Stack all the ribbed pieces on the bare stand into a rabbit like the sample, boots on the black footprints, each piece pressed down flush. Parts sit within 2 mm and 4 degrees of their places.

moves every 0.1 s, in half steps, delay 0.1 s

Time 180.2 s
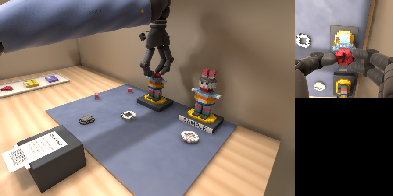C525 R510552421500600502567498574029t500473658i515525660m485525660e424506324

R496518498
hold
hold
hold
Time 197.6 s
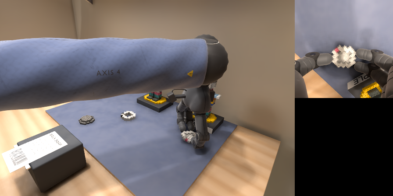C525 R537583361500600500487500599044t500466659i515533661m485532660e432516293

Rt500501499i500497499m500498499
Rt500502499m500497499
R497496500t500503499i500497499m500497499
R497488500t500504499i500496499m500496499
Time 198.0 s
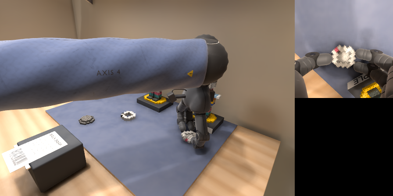C525 R537583361500600500487500599044t500465659i515532660m485532660e432516293

R494480502
R487466519t500505498
R477454535t500506498i500495499m500495499
R472444551500502500500t500506497
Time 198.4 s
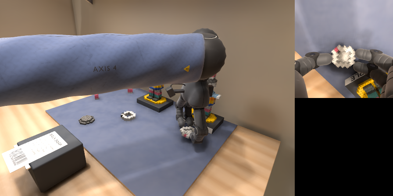C525 R534577365500600501487499599044t500465659i515532660m485531660e429516298

R466440562t500507497m500494498
R465434571500502500500
R464434576500502500500
R465434581500504500500
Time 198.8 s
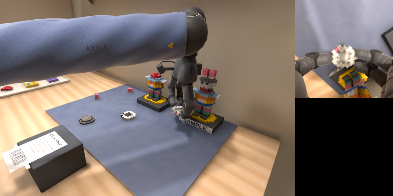C525 R527564379500600501489499599043t500465659i515532660m485531660e424513310

R467434582
R465438583502504499500
R465442583
R465448583500502500500e504466551
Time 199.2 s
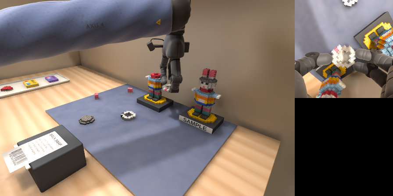C525 R520551397501600502492498600043t500465659i515532661m485531660e422509321

R464456582501502502500
R467468579501504502500
R469480572
R473494561502502499500
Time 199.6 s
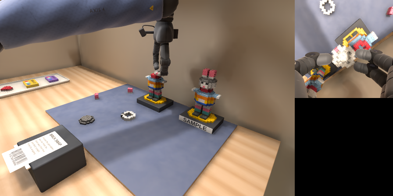C525 R513545414500600501494499600043t500465659i515532661m485531660e422503330

R475506549
R486504527
hold
R497498500
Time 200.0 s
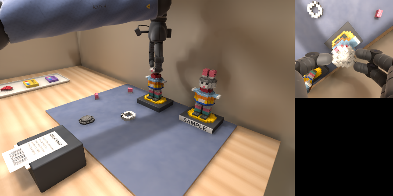C525 R510546421500600502494498600043t500465659i515532661m485531660e423502331

hold
hold
hold
R498500501498498501500
R498506501497496503500
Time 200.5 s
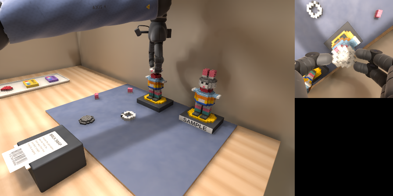C525 R510546421500600502494498600043t500465659i515532661m485531660e423502331

R500508500
R499508498
R496506498
R496504498
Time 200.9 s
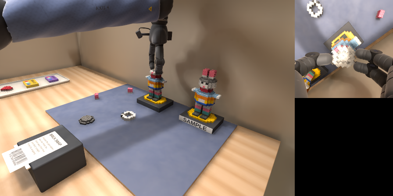C525 R511548421499600501493499600044t500465659i515532660m485531660e424501331

R497506500
R496510498
R496514498
R496516498
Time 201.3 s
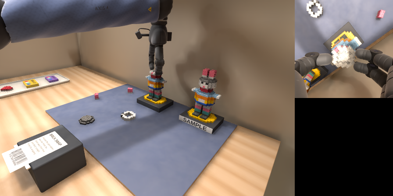C525 R511549421499600501493499600044t500465658i515532660m485532660e425501330

hold
hold
R496504498t500505499m500495499
R497496500t500502500i500498500m500498500
R497486500t500499500i500501500m500501500
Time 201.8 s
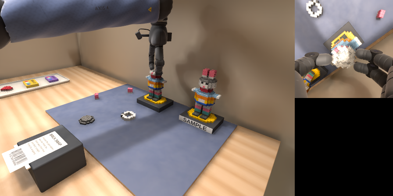C525 R511549421499600501493499600044t500465658i515532660m485531660e425501331

R495476497499502498500t500498500i500503500m500503500
R482474484499516498500t500497501i500503501m500503501
R466478468500534500500t500498501i500503501m500503501
R454482457500548500500t500500501m500502501
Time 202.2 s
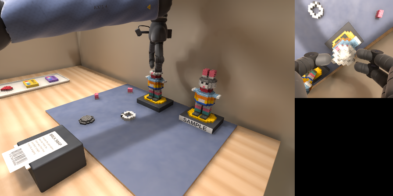C525 R509546418499600501501499600049t500463659i515534661m485534660e419504330

R449486451499556498500t500501501m500501501
R450494448497562500500
R450502448498564501500e457538463
R452514451498566501500e460536458
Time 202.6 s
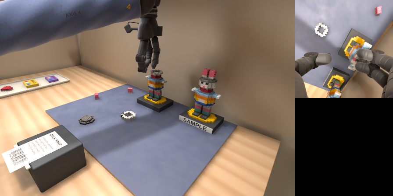C525 R499544408500600501542499591049t500463660i515535661m485535661e407514322

R455528454497566500500e468536449
R461544459497568500500
R466558466500566500500
R473570470500564500500
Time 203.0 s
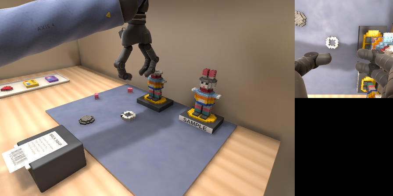C525 R491551399500600501580500559049t500463660i515535661m485535661e401522310

R477576475500564500500
R479576478499562498500
R481574480499558498500
R484564484500550500500
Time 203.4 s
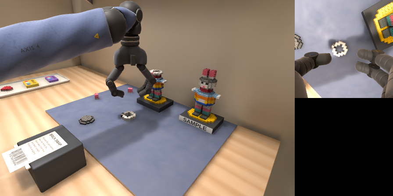C525 R486568393500600500599500517049t500463660i515535661m485535661e400527297

R487552487502540499500
R491528495502522499500
hold
hold
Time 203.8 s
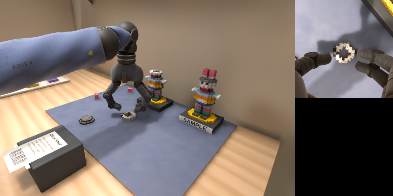C525 R484577391500600500600500493049t500463660i515535661m485535661e399528293

R497508500
R497520500500500500500
R499524498
R499518498
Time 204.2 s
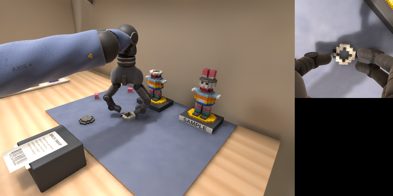C525 R484580391500600500600500492049t500463660i515535661m485535661e399528293

R496510498
hold
hold
hold
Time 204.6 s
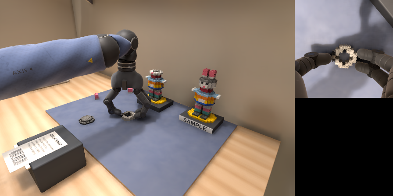C525 R484583391500600500600500492049t500463660i515535661m485535661e399528292

Rt500504499i500496499m500496499
Rt500505499i500495499m500495499
hold
Ri500499499m500499499
Rt500505499i500498499m500497499
Rt500506498i500497499
R498496501t500506498i500496499m500496499
R498490501t500507497m500495498
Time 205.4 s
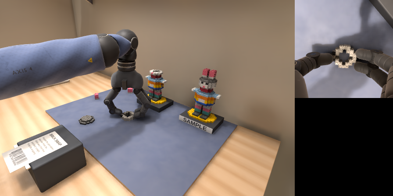C525 R484583391500600500600500492043t500467659i515533660m485533661e399528292

R498480501i500495498
R501460502500490500500i500494498m500494498
R505440506500480500500
R507422512502472499500t500509497m500493498
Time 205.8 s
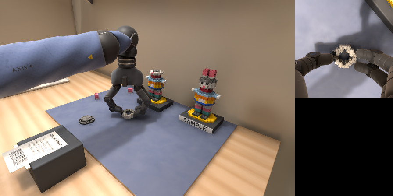C525 R485577392500600500600500497043t500467659i515533660m485533661e399528294

R511412517500466500500
R516404523500462500500
R523404528500462500500
R528412534499460498500e530466568
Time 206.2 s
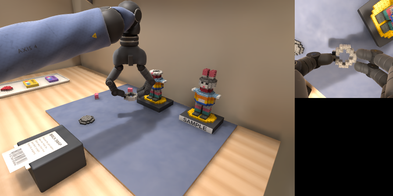C525 R488559395500600501597499523043t500467660i515533661m485533661e402524304

R537420542499458498500
R546436556500458500500
R555452561500460500500
R558470567500462500500
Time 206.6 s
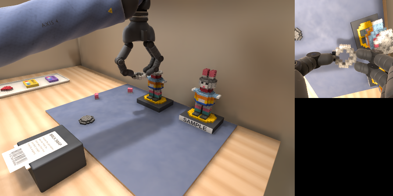C525 R496545404501600501588499548043t500467660i515533661m485533661e408517315

R558484564502464499500
R547498554502468499500
R536506540502472496500
R518506522503484497500
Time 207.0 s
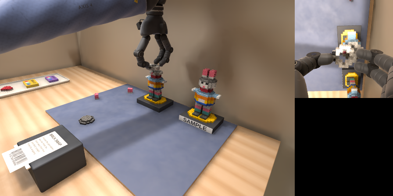C525 R509542419500600501570499571043t500467660i515533661m485533661e422505327

hold
hold
hold
R497502500497500500500
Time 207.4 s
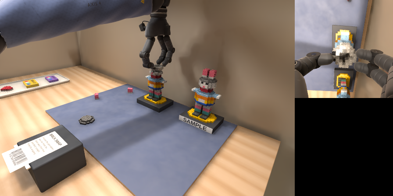C525 R510543420501600502567498574043t500467660i515533661m485533661e423504327

R497508500
R497508500
R497508500
R497504500500502500500
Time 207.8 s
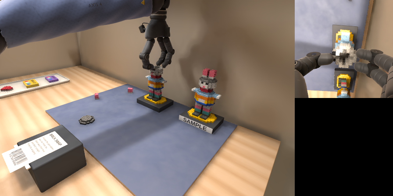C525 R510545420501600501567499575043t500467660i515533661m485533661e423504327

R496504498
R496508498
R496514498
R496518498
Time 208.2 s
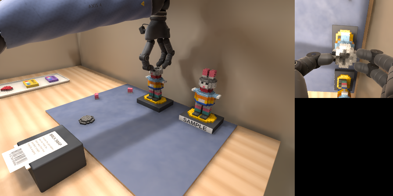C525 R510545420501600501567499574043t500467659i515533660m485533661e424504327

R496522498
hold
hold
hold
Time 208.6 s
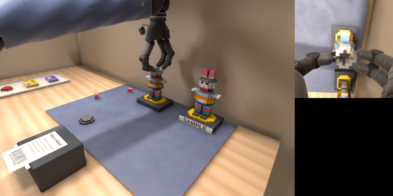C525 R510546420501600501567498574044t500467658i515533660m485533660e424504326

hold
R495518497
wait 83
R496508498t500505499i500496499m500496499
R497496500t500501500i500499500m500499500
R497486500t500498500i500502501m500502500
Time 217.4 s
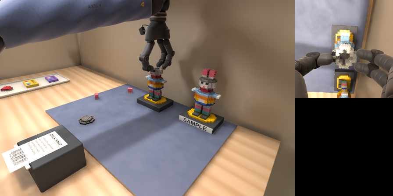C525 R510546420501600501567499574044t500467659i515533660m485533660e424504327

R493474498498498501500t500497500i500503503m500503502
R475462492500494500500t500498500i500502501m500502501
R453460481499490498500t500498501m500501501
R425480466499486498500
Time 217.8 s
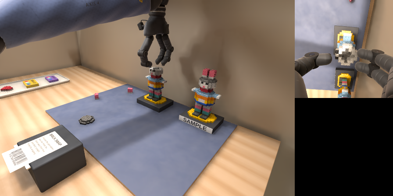C525 R506540419501600501564499577048t500464659i515535661m485535661e419506327

R406502453500482500500t500499501
R399524446498480501500e409548474
R404536447498480501500e413544470
R408552449497480503500
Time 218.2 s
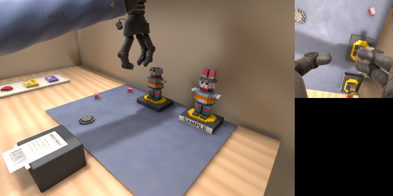C525 R487543408501600502553498585049t500463660i515535661m485535661e399517321

R412562450497480503500e435546437
R416566452498480501500e450548414
R418570451498482501500e458546405
R419570453498482501500
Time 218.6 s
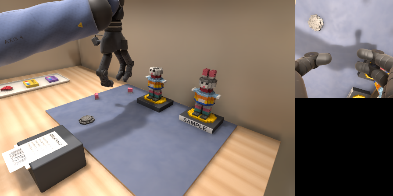C525 R469557397500600500541499591049t500463660i515535661m485535661e387527304

R421572454500482500500
R420572457500482500500
R424568459498484501500
R437556464500486503500
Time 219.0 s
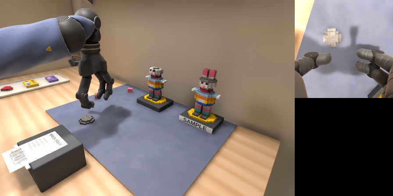C525 R453573388501600500528500596049t500463660i515535661m485535661e375533288

R456540474501488502500
R476520486
R491506495
hold
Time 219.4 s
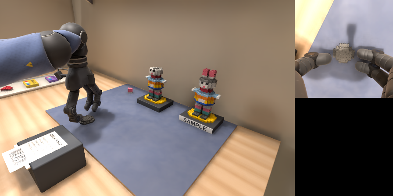C525 R447579384500600501523499597049t500463660i515535661m485535661e370534282

hold
R500510500
R500522497
R500524497
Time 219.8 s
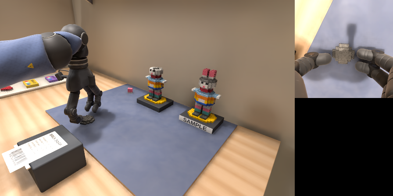C525 R447581384500600500523500597049t500463660i515535661m485535661e371534282

R499518498
R497510500
hold
hold
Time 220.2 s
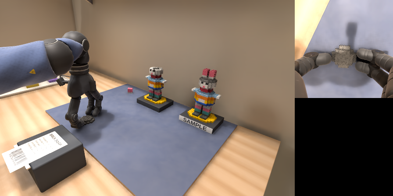C525 R447584384500600500523500597049t500463660i515535661m485535661e372535280

hold
Rt500505499i500495499m500495499
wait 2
Ri500499499m500499499
Rt500505498i500497499m500497498
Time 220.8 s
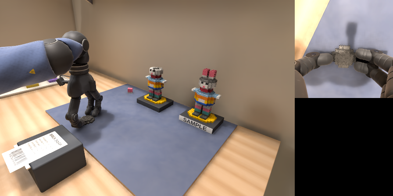C525 R447584384500600500523500597043t500466659i515532660m485532660e372535280

Rt500506498m500496498
R498494501t500507498i500496499
R498486501m500495498
R507474505500502500500t500507497i500495498
R524462514500508500500t500508497i500494498m500494498
R544446526499512498500
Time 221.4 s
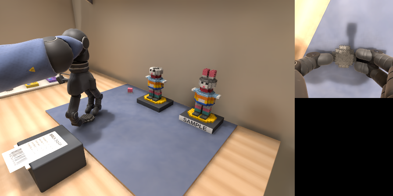C525 R449581384500600501525499597043t500467659i515533660m485533660e372534284

R561432536499516498500
R571424542500518500500t500509496i500493498m500493498
R574422543500518500500
R574422543502518499500
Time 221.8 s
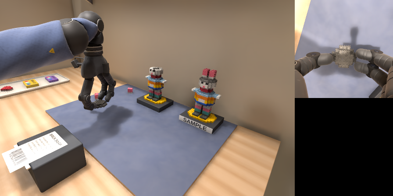C525 R463567392500600500536500593043t500467659i515533660m485533661e383530297

R577422543500520497500
R575424544500520497500
R577426546500520500500
R581434547500518500500
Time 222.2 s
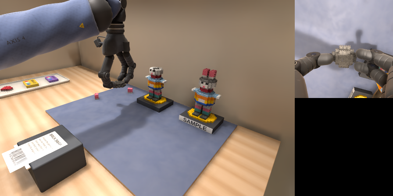C525 R479551402500600501549499587043t500467659i515533660m485533661e398522311

R585442549500518497500
R589456551500518497500
R591472554502518499500
R584486548503516497500
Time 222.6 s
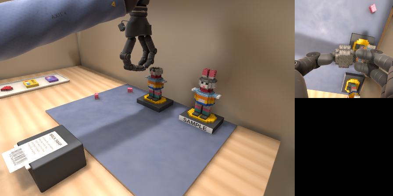C525 R498541413500600500560500580043t500467659i515533660m485533661e416511322

R565500537503512497500
R538506523503508497500
hold
R498500501
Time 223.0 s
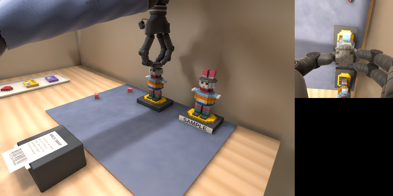C525 R511541421500600501567499574043t500467659i515533660m485533661e425505325

hold
hold
hold
R497502500500500500500
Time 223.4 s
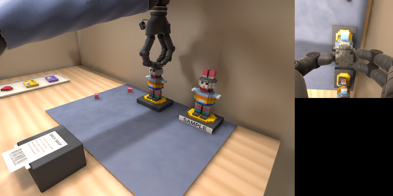C525 R510541420501600502567498574043t500467659i515533660m485533661e424505325

R497506500498502501500
R497508500
R497506500
R494506499
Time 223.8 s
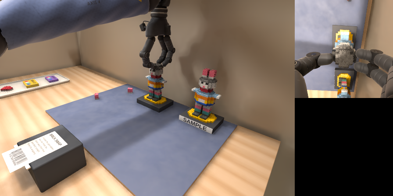C525 R511543420500600501567499574043t500467659i515533660m485533661e425505325

R494504499
R497510500
R496514498
R496518498
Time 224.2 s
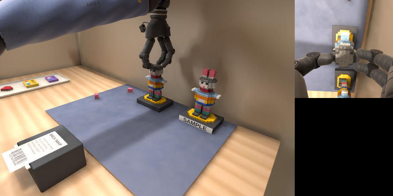C525 R510544420500600501567499574043t500467659i515533660m485533661e425505325

R496522498
R495526497
R495530497
hold
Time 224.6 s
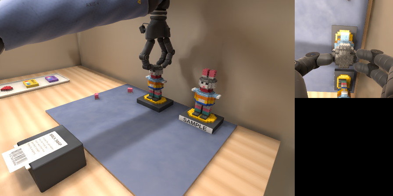C525 R510545420501600502567498574044t500466657i515533659m485533660e425505324

hold
hold
hold
R496510498
R497496500
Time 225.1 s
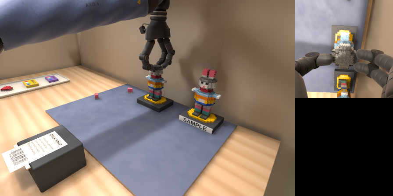C525 R510545420500600502567499574044t500466657i515533659m485533660e425505325

R497494500
R496494498500500500500
R496494498
hold
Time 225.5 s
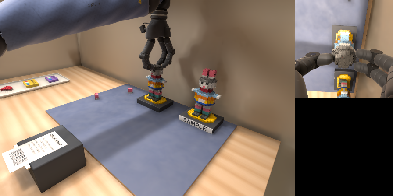C525 R511544420500600501567499574043t500466659i515532660m485532661e424505325

hold
R497496500
R497494500
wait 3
Rt500505499i500496499m500496499
R497496500t500500499i500499500m500499500
Rt500498500i500502500m500502500
R497498500t500497499i500503501m500503500
Rt500496501i500504502m500504501
Ri500502501m500502501
